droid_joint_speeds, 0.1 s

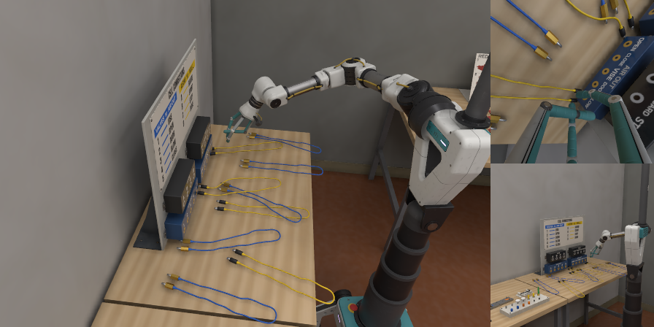R joints 48 78 -62 96 68 -50 24, 620 -571 93, 50 -1 -87, 87 -2 50, 35, tips 0 41 169, 14 7 200, -14 7 200. Torso joints 450. Base. Camera 672 849 1052, -7 -79 -61, -100 6 3

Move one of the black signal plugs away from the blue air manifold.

[0.12, -0.35, 0.05, -0.73, 0.20, -0.03, -0.56, 0.80, 0.000, 0.000, 0.000, 0.000, 0.000, 0.000, 0.000, 0.000, 0.000, 0.000, 0.000, 0.000, 0.00]
